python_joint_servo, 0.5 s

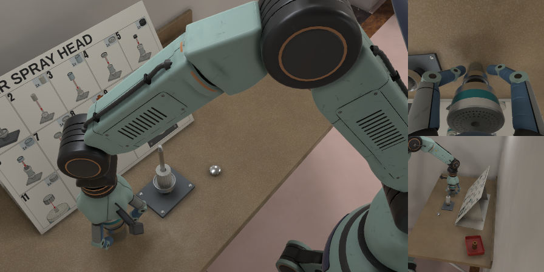R joints -28 25 98 -7 48 -11, 430 234 41, 0 0 -100, 73 68 0, 45, tips 0 -30 146, 28 15 147, -26 15 147. Torso joints 214. Base. Camera 105 475 790, 29 -54 -79, -88 -48 0
arm.servo_j([-0.486, 0.435, 1.716, -0.114, 0.839, -0.194])
arm.gripper.move(0.045)
arm.move_thumb(0.000, -0.030, 0.146)
arm.move_index(0.028, 0.015, 0.147)
arm.move_middle(-0.026, 0.015, 0.147)
torso.move(0.214)
base.move(0.000, 0.000, 0.000)

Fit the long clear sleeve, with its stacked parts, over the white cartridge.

arm.gripper.move(0.022)
arm.move_thumb(0.000, -0.027, 0.147)
arm.move_index(0.020, 0.011, 0.147)
arm.move_middle(-0.023, 0.014, 0.146)
